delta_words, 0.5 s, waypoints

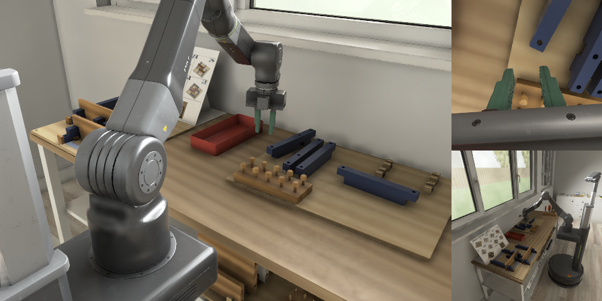R 117 486 1126, -1 100 0, 95 0 -31, 31. Base. Camera 609, 0 44 90, 100 0 0

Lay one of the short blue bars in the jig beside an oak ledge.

R right 167 down 36 near 38 cw 20 B500500500
